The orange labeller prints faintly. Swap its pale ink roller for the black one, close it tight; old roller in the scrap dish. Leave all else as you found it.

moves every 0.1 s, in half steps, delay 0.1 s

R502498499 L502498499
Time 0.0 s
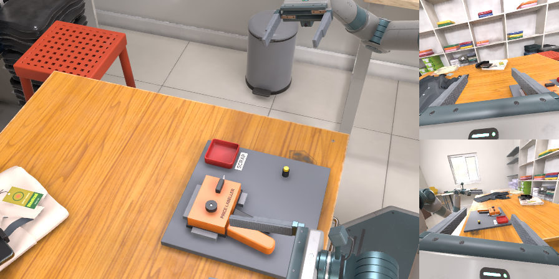C547 R547699525461508409412526540128e636748604 L501703373405512528529504596128e596773346

L499500502496500499500
L493502504491502496491
L483508513476504490500
L471516523461506482490
L463524538445512475500
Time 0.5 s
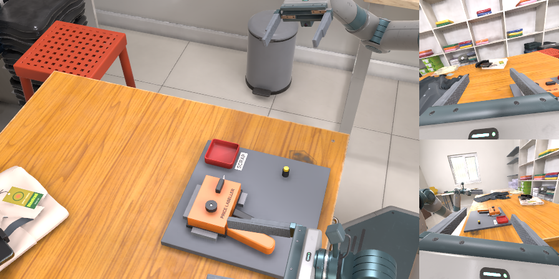C547 R547699525461508409412526540128e636748604 L500703374405515528529507595119e595771344

L456528548432518468491
L459530558425524464500
L462530563422530462500
L473528564429532464491
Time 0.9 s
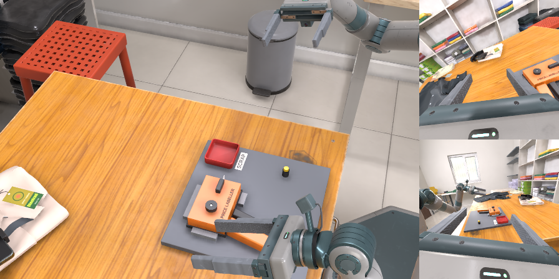C547 R547699525460509409412526540128e636748604 L492708382413541527542535584100e582745325

L484526559439532468500
L491520555448530471500e447300449
L495516547455528474490e460294462
L499512538467524478500e479306471
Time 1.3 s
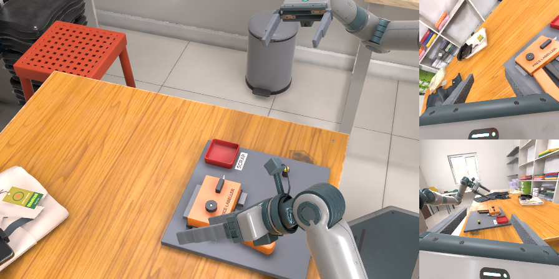C547 R547699525460509409412526540128e636748604 L489712391424561523559550563091e575721317

L503510524474518483500e502310472
L504508515482516487500e522296483
L504506515486514487500e530280495
L504506520486514489500e519298515
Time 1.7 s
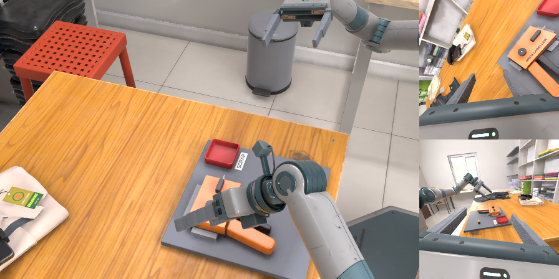C547 R547699525460509409412526540128e636748603 L488714395433572519571553547081e573691312

L503504524486514489500e503332530
L503504526486516489500e490372538
L502506529483520486491e479384548
L506512542472530477500e457366575
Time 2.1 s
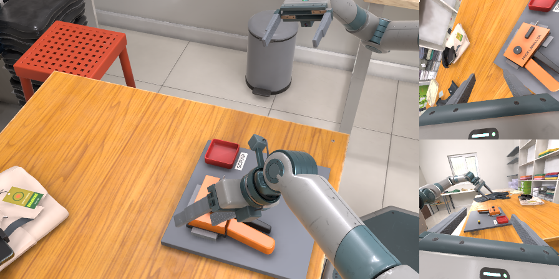C547 R547699525461509409412526540128e636748604 L488716399440578517578552536081e575658316

L509518558463544467483
L516524575457556459500
L520530584457562454491
L525534584461568451500
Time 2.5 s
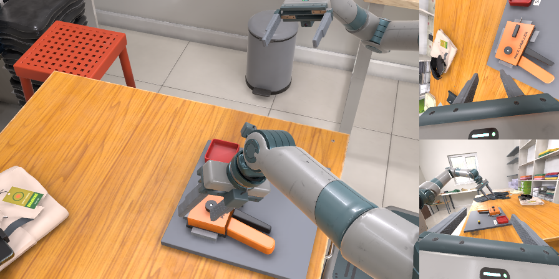C547 R547699525460509409412526540128e636748604 L489718405454588513589544513062e568641328

L529538579466568449493
L531540570473566452500
L531540558479560456500
L524534541486548467500
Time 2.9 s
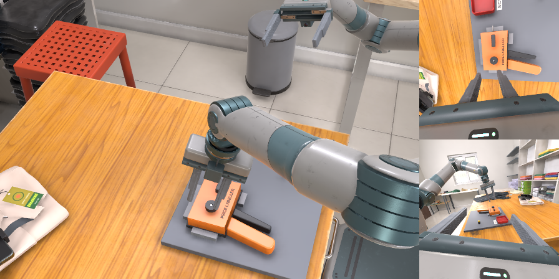C547 R547699525460509409412526540128e636748604 L493724417482598505595518474046e553631349

L518524526493534475500
L512514513
L508506506500508492497
hold
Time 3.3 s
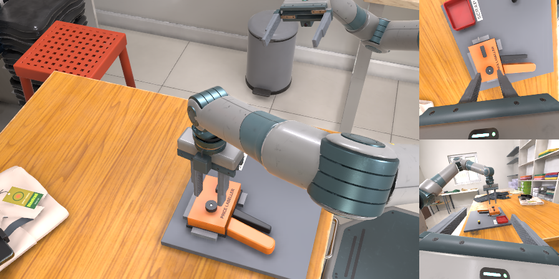C547 R547699525460509409412526540128e636748604 L496729423499600500588501452046e545632358

hold
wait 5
L504496499
hold
hold
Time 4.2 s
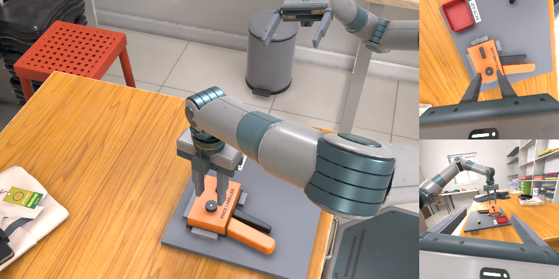C547 R547699525461508409412526540128e636748604 L496729423500600500588500452043e545633358

hold
hold
L502508499
L502520499
L502534499499500502500
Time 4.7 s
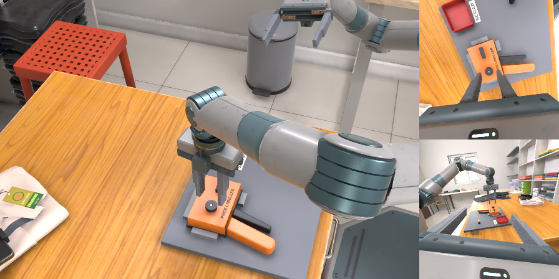C547 R547699525461508409412526540128e636748604 L496729423500600500588500452043e545633358

L502544499
L502542499
L502538499
L502526501
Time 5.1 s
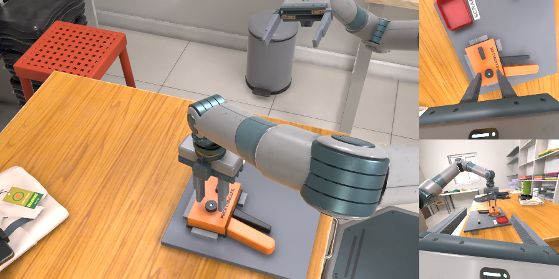C547 R547699525461508409412526540128e636748604 L496735423499600500588500452043e543634359

hold
hold
hold
hold
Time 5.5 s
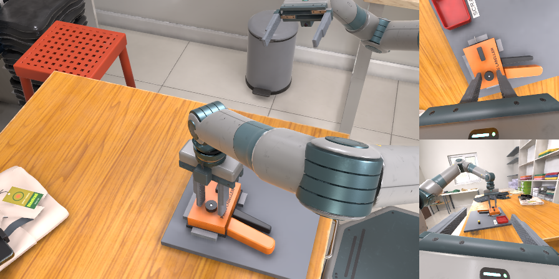C547 R547699525461508409412526540128e636748604 L496739423499600500588500452043e542635360

L502498499500500500473
hold
hold
hold
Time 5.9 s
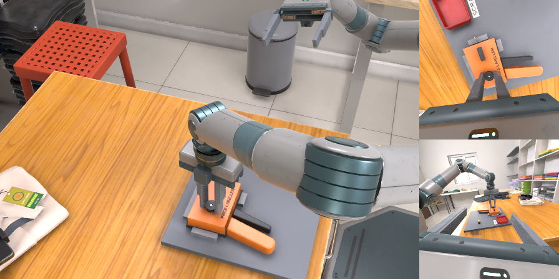C547 R547699525461508409412526540128e636748604 L496739423499600500588500452026e542635360

L502498499500494500500
L502498499500458500500
L502498499500414500500e501482518
L502498499500380500500
L502498499500362500500
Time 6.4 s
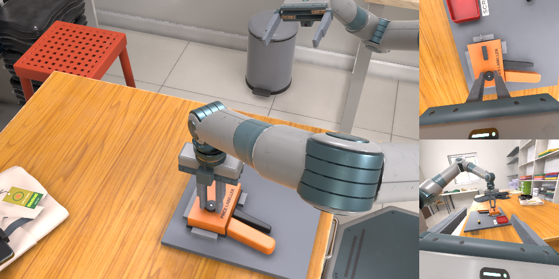C547 R547699525461508409412526540128e636748604 L496739423500600500599500483026e542633362

L502498499500356500500
L502498499500354500500
L502498499501356502500e507464540
L502498499501358502500e504478528
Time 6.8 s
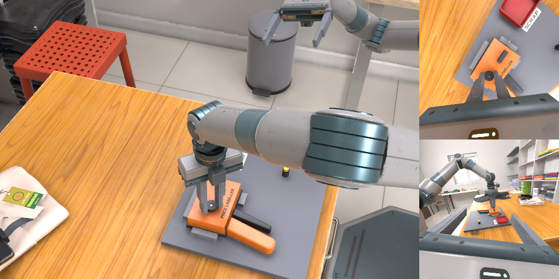C547 R547699525461508409412526540128e636748604 L496739423500600500583500556026e544626368

L502498499501360502500e501492512
L502498499501360502500e501494510
L502498499501360502500e498496509
L504498499501360502500e497500503
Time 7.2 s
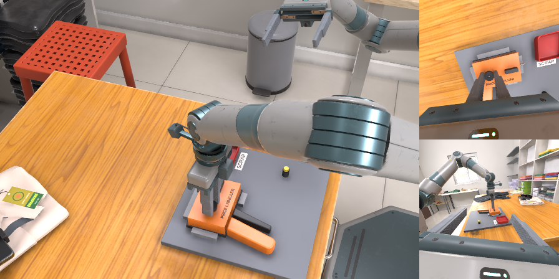C547 R547699525461508409412526540128e636748604 L496739423500600500532500595026e545625369

L504498499502360499500e496504499
L502498499502360499500e497500505
L502498499502360499500e497502503
L502498499501360502500e497502503
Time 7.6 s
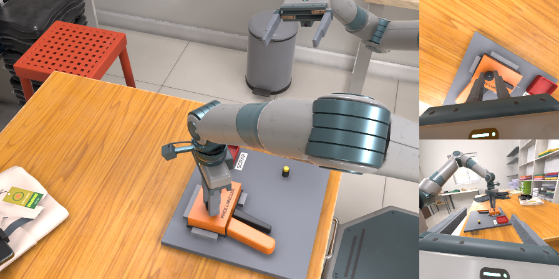C547 R547699525460508409412526540128e636748604 L496738423500600500451500587026e545624370

L502498499501360502500e496502501
L502498499501360502500e496504499
L502498499501360502500
L502498499501358502500e505478532
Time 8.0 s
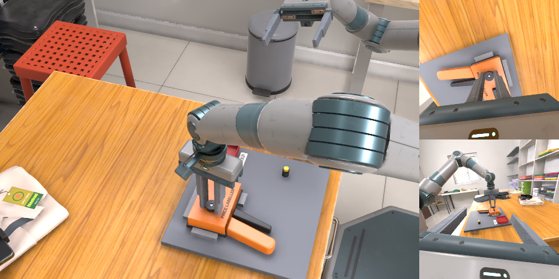C547 R547699525461508409412526540128e636748604 L496738423500600500408500540026e545624370

L502498499501376502500
L500498500501414502500
hold
hold
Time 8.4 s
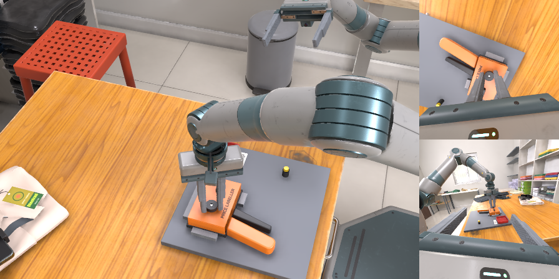C547 R547699525461508409412526540128e636748604 L497738423500600500402500478026e546620375

hold
hold
hold
L500498500501500502510
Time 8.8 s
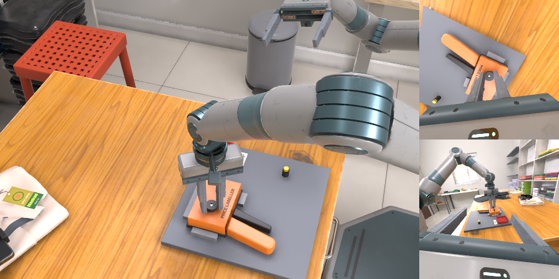C547 R547699525461508409412526540128e636748604 L496738423500600500403500475026e546620375

hold
hold
hold
L504498499500520500500e489522478
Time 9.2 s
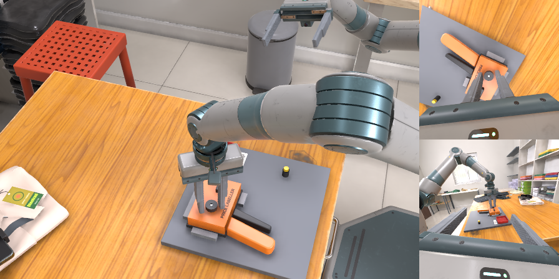C547 R547699525461508409412526540128e636748604 L496738423500600500403500475036e546620375

L504498501500562500500e478566431
L504498499500602500500e470598405
L501498498500630500500e472598412
L499498496498642501500
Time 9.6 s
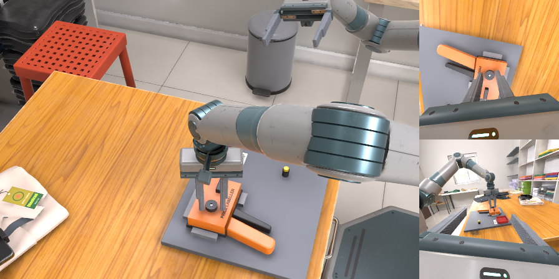C547 R547699525460509409412526540128e636748604 L497738423500600500402500517036e543631364

L499498498498646501500e484560459
L500498500498648501500
L502498499500648500500
L501498498500648500500
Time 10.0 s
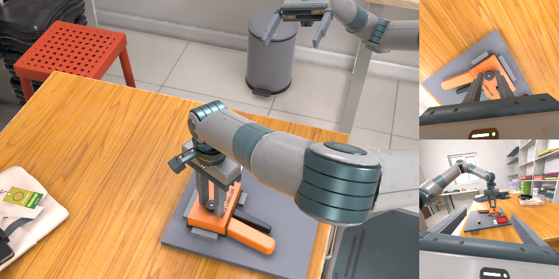C547 R547699525460508409412526540128e636748604 L496738423500600499442500582036e541639358

L502498499500646500500
L502498499500646500500
L501498502500646500500
L502498499500648500500
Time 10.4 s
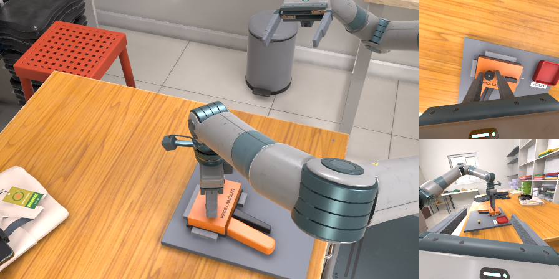C547 R547699525461508409412526540128e636748604 L496738423499600500516500599036e540643355

L502498499500648500500
L502498499500650500500e490532488
L502498499498650501500
L502500499498650499500
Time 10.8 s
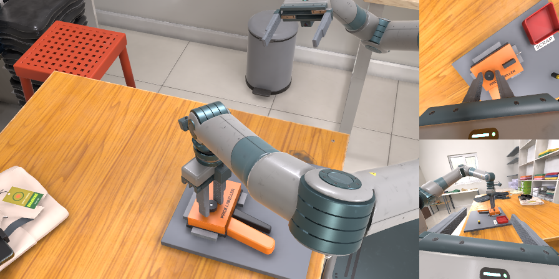C547 R547699525461508409412526540128e636748604 L496738423499600500575501566036e540646353

L502498499498648501500e491528492
L502498499499648498500
L502498499499650498500
L502498499499650498500e492526494
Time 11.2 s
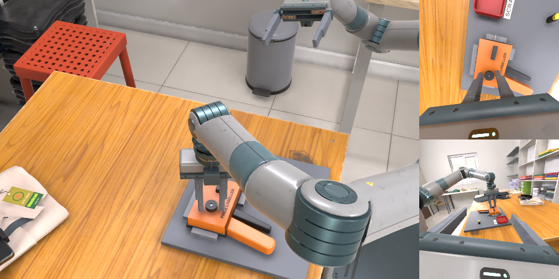C547 R547699525461508409412526540128e636748604 L496738423500600500599500483036e539651351

L502498499500650500500
L502498499500650500500
L502498499500650500500e497504503
L502498501500650500500
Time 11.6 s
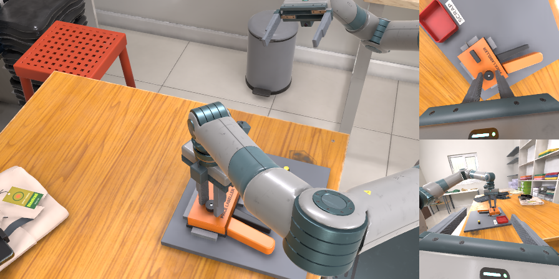C547 R547699525461509409412526540128e636748604 L496738423500600500564500424036e538653350

L502498501498650501500
L502498501498650501500
L502498499498650501500
L502498499500632500500e494516500
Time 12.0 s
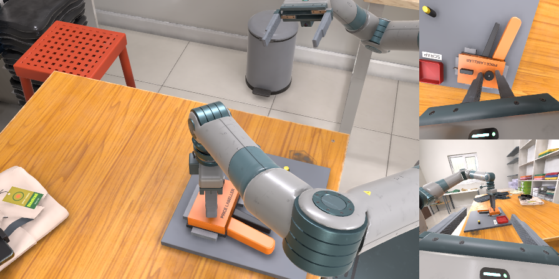C547 R547699525461508409412526540128e636748604 L496738423499600500481500402036e538654350

L502498499500592500500
hold
hold
hold
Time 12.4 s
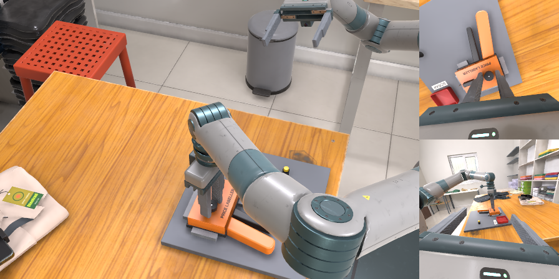C547 R547699525461509409412526540128e636748604 L496738423499600500444500417036e538656349

hold
hold
L502498499500500500480
hold
hold
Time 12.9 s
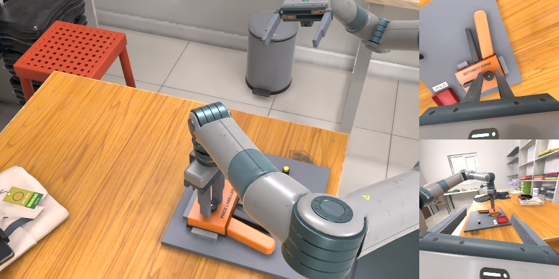C547 R547699525461508409412526540128e636748604 L496738423499600500444500417028e538656349

hold
L502498499500484500500e498488509
L502498499500444500500e503470516
L502498499500404500500
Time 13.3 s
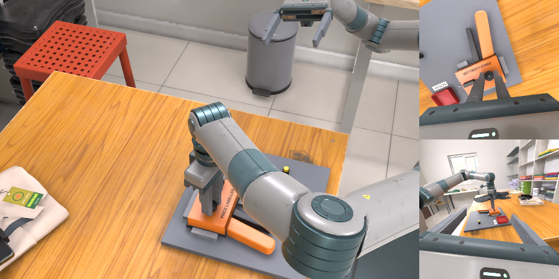C547 R547699525461508409412526540128e636748604 L496738423499600500447500415026e538656350

L502498499500374500500
L502498499500360500500e502474514
L502498499500356500500
L502498499500354500500
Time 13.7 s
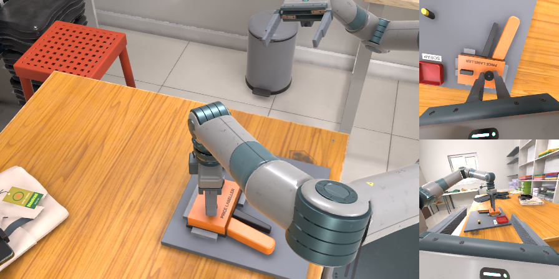C547 R547699525461508409412526540128e636748604 L496738423500600500507500400026e539650352

L502498499501354502500
L502498499501354502500e502476514
L502498499501352502500
L502498499502352501500
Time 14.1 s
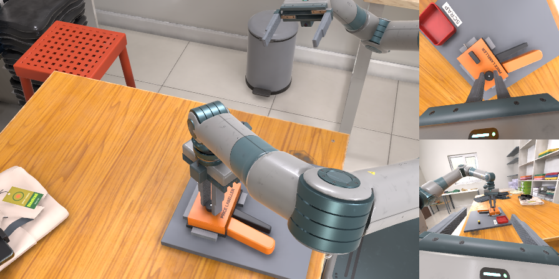C547 R547699525461508409412526540128e636748604 L496738423500600499575500434026e540646354

L502498499502352501500
L502498499501354502500e504480513
L502498499501356502500
L502498499501358502500e503480516
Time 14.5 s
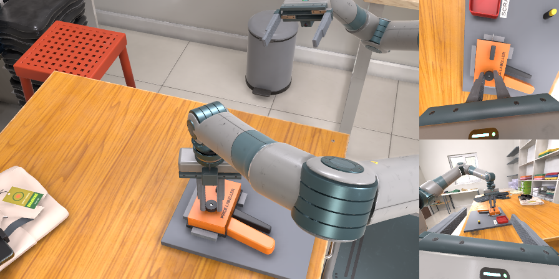C547 R547699525461508409412526540128e636748604 L496738423500600500599500515026e541641356

L502498499501358502500
L502498499500356500500
L502498499500354500500e505464530
L502498499500352500500
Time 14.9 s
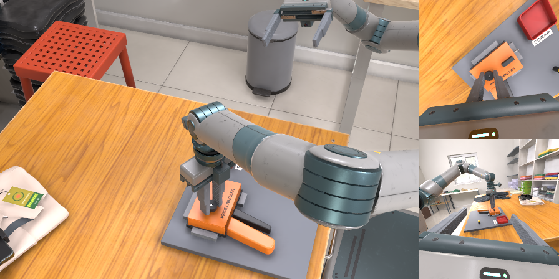C547 R547699525461508409412526540128e636748604 L496738423500600500561500579026e542636359

L502498499500352500500
L502498499500354500500e507458540
L502498499500354500500
L502496499500354500500
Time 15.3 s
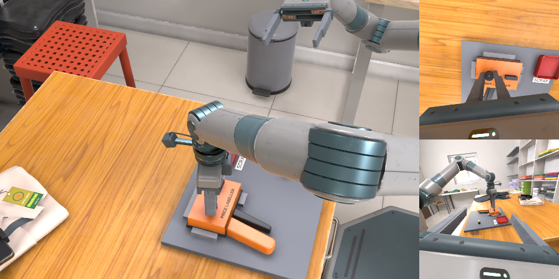C547 R547699525461508409412526540128e636748604 L496738423500600500488500599026e544630364

L502496499501356502500e509460543
L502496499501358502500e503478526
L502496499501358502500e500492515
L502498499500358500500e498498507
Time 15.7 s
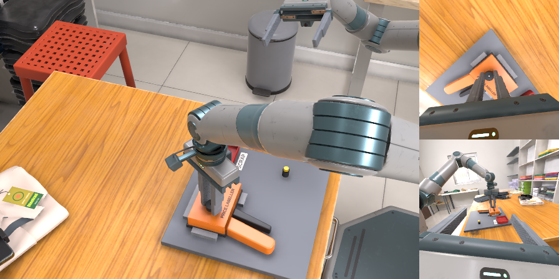C547 R547699525461508409412526540128e636748604 L496738423500600500429500570026e545625369

L502498499500358500500
L502498499501364502500e504476534
L502498499501398502500
hold
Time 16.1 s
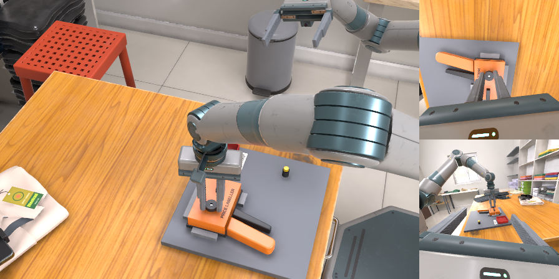C547 R547699525461508409412526540128e636748604 L496738423500600500400500504026e545623371

hold
L502498499500490500500
hold
hold
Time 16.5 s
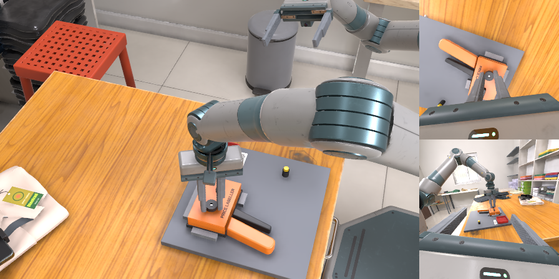C547 R547699525461508409412526540128e636748604 L496738423500600500401500486026e546621373

hold
L502498499500500500510
hold
hold
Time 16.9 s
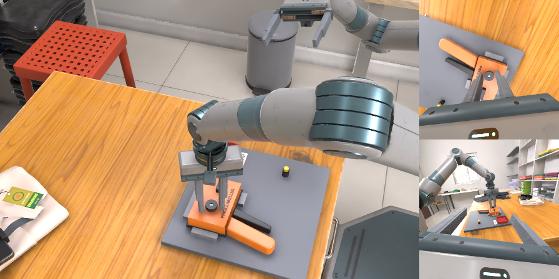C547 R547699525461508409412526540128e636748604 L496738423500600500401500486036e546621374

hold
L502498499500508500500
L502498499500544500500e484546453
L502498499500586500500e472590412
L501498498500620500500e471602406
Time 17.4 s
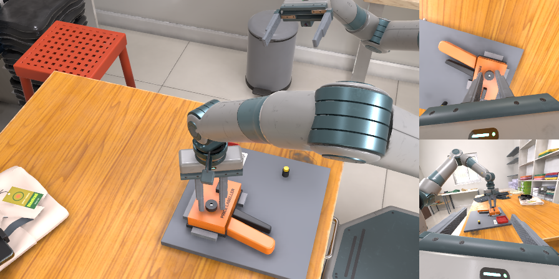C547 R547699525461508409412526540128e636748604 L497738423500600500400500496036e546622372

L498498494501636502500
L499498496501642502500e484564453
L502498499499644502500
L502498499498644501500
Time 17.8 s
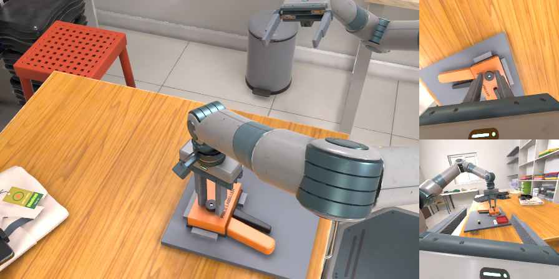C547 R547699525461509409412526540128e636748604 L496738423500600500428500569036e542637358

L502498499498644501500
L500498500500644500500
L502498499500644500500
L502498499500646500500
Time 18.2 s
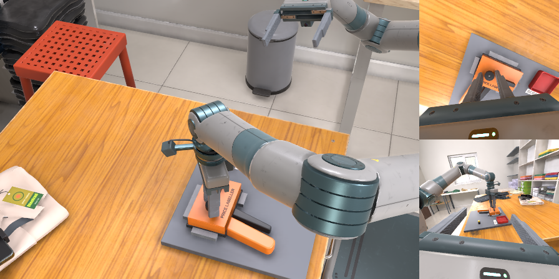C547 R547699525461508409412526540128e636748604 L496738423499600500487500599036e541641356

L502498499500646500500
L502498499499646498500e490532488
L502498499499646498500
L502498499498648501500
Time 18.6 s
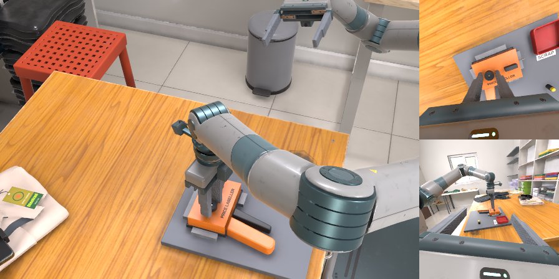C547 R547699525461508409412526540128e636748604 L496738423500600500560500580036e540645354

L502498501500648500500e491528492
L502498501500648500500
L502498499500648500500e491530492
L502498499500646500500
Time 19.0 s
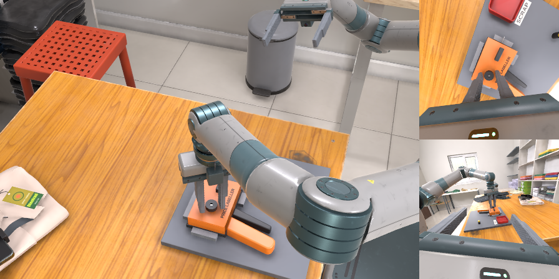C547 R547699525461508409412526540128e636748604 L496738423500600500600500505036e539650352

L502498499500646500500
L502498499498648501500e495502506
L502498499498648501500
L502498499498648501500
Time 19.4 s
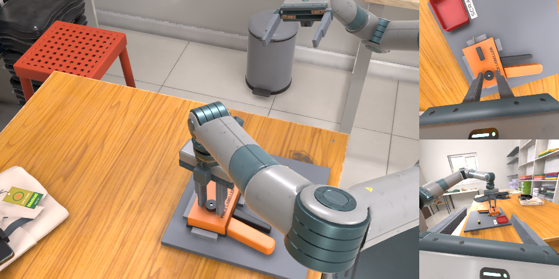C547 R547699525461509409412526540128e636748604 L496738423499600500574500433036e539652351

L502498499500648500500
L502498499499648498500e497498505
L502498499498646499500
L502498499498646501500
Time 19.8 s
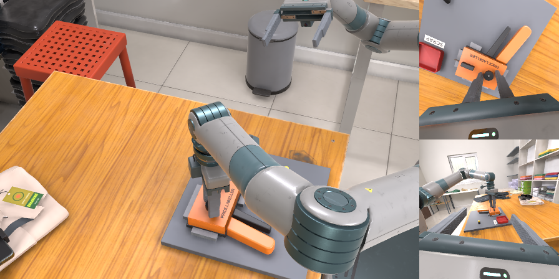C547 R547699525461509409412526540128e636748604 L496738423500600500515500401036e539652350

L502498501498642501500
L502498499500608500500
L502498499500566500500
hold
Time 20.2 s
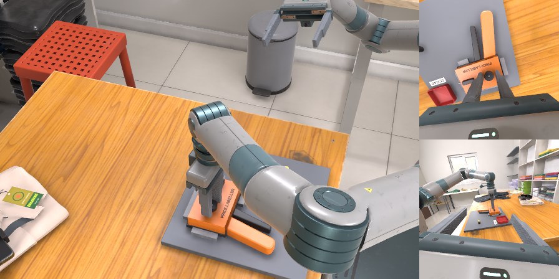C547 R547699525461508409412526540128e636748604 L496738423500600500446500416036e538653350

hold
hold
hold
L502498499500500500480
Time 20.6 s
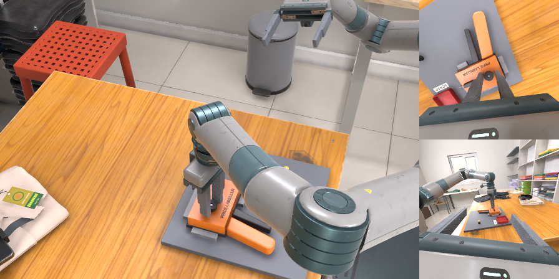C547 R547699525461508409412526540128e636748604 L496738423499600500442500419036e538653350

hold
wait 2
L502498499500496500500
L502498499500460500500
L502498499500418500500e498494507
